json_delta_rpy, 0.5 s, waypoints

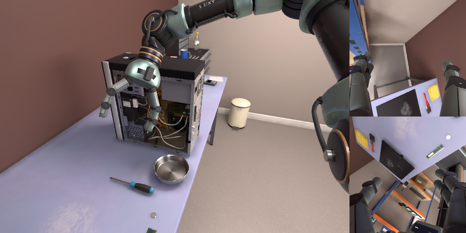R 490 -348 387, 15 58 -80, -70 -52 -50, 100, tips 0 -59 147, 12 59 148, -12 59 148. L 463 640 534, 47 49 -73, 88 -20 43, 126, tips 0 75 145, 12 -74 147, -12 -74 147. Camera 250 -22 631, 29 -80 -52, -94 -34 1

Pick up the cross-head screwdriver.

{"right": {"position": {"x": 34.1, "y": -4.4, "z": -77.6}, "rotation": {"roll": 21.5, "pitch": -0.8, "yaw": -18.6}, "grip": 0.73, "thumb": {"thumb_x": 0.0, "thumb_y": 3.0, "thumb_z": -1.2}, "index": {"index_x": 0.0, "index_y": -5.3, "index_z": -0.8}, "middle": {"middle_x": 0.0, "middle_y": -5.3, "middle_z": -0.8}}, "left": {"position": {"x": -0.5, "y": -0.5, "z": 0.5}, "rotation": {"roll": 0.0, "pitch": -0.1, "yaw": 0.0}}}
